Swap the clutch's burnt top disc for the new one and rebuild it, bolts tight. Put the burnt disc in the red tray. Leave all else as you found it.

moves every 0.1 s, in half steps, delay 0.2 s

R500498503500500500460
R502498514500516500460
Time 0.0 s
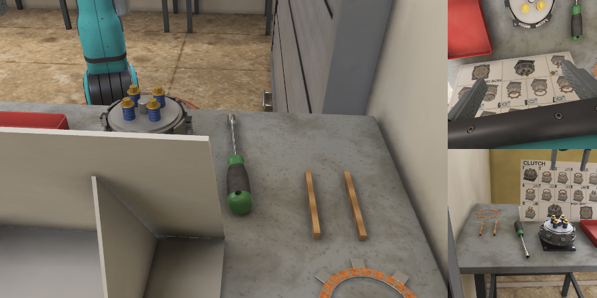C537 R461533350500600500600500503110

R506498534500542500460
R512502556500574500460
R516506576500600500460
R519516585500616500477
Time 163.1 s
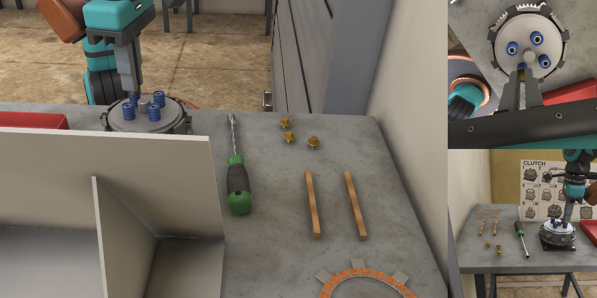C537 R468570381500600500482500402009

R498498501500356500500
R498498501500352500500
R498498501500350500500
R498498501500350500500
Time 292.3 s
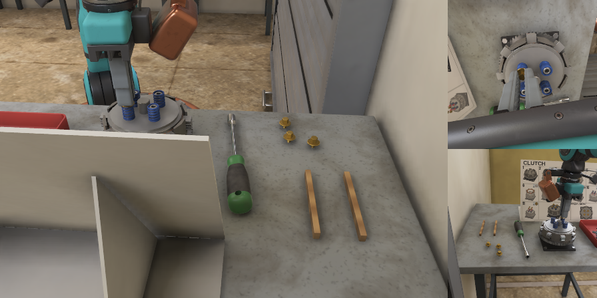C537 R467571372500600500493500600009

R500498503500650500500
R498498501500650500500
R498498501500650500500
R498498501500650500500
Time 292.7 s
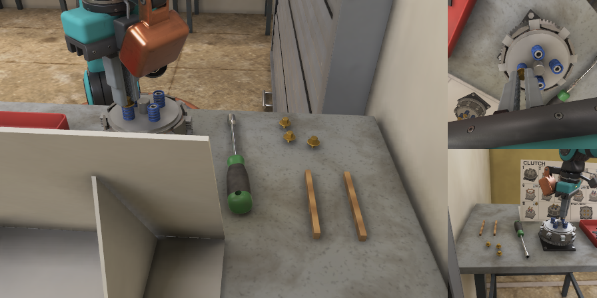C537 R467571372500600500568500574009

R500498503500650500500
R500498503500650500500
R500498503500652500500
R500498503500652500500
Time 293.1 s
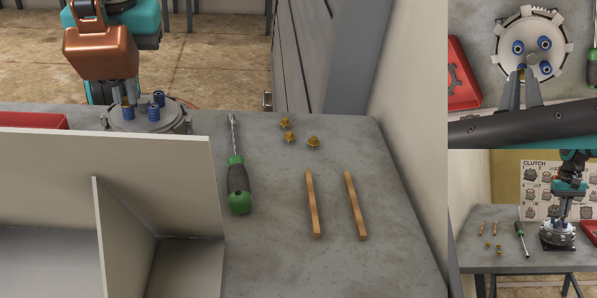C537 R467571372500600500600500501009

R498498501500650500500
R498498501500650500500
R498498501500650500500
R498498501500650500500
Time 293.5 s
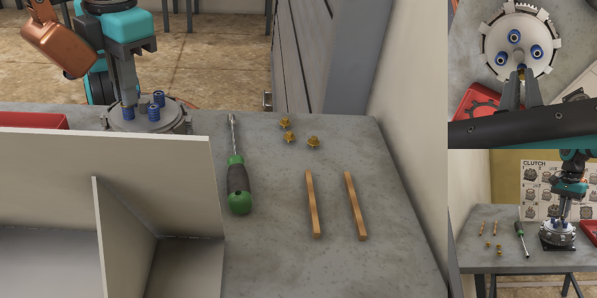C537 R467571372500600500561500421009

R500498503500650500500
R500498503500650500500
R500498503502650499500
R500498503502646499500
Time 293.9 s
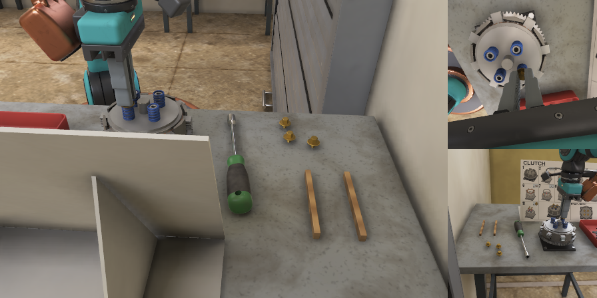C537 R467571372500600499484499401009

R498498501502618499500
R498498501502582499500
R500498503502546499500
R500498503500522500500
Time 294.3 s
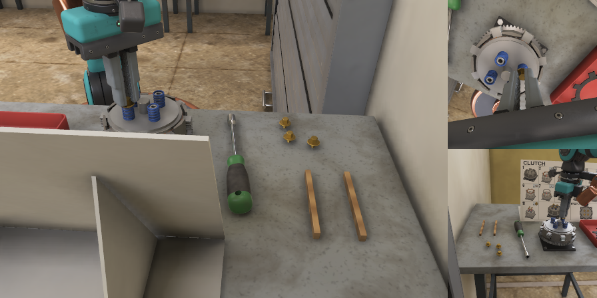C537 R467571372500600500422500438009

hold
hold
hold
hold
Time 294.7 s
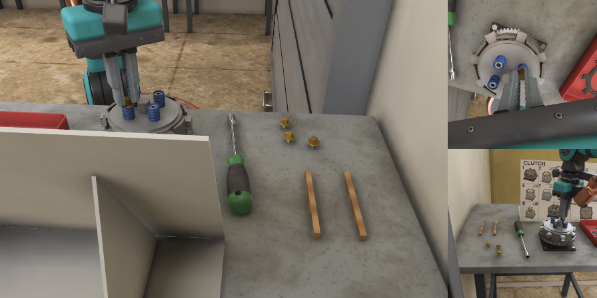C537 R467571372500600500414500450009

R500498503500500500510
R500498503500500500508
hold
R498498501
R498498501500496500500
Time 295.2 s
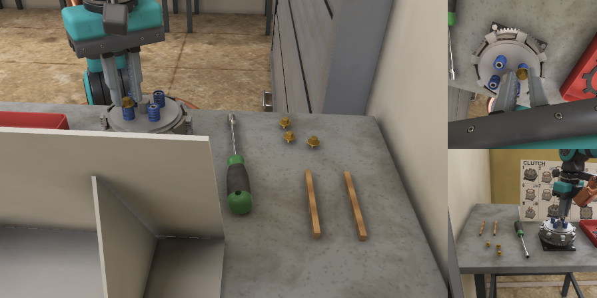C537 R467571372500600500413500450017

R498498501500476500500
R498498501500450500500
R498498501500414500500
R498498501500384500500
R498498501500364500500
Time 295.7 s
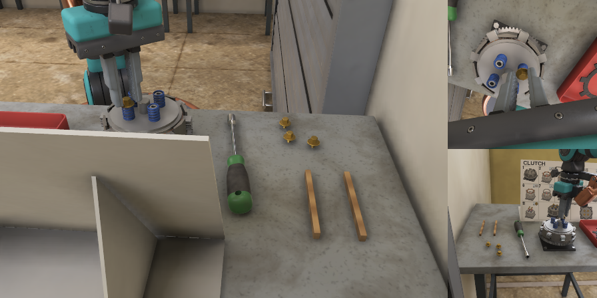C537 R467571372500600500419500441017

R498496501500356500500
R500496503500352500500
R500498503500350500500
R500498503500350500500
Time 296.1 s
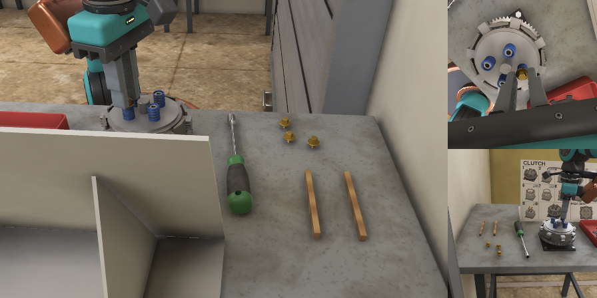C537 R467571372500600500473500404017

R498498501499350498500
R498498501499350498500
R498498501499350498500
R498498501500350500500
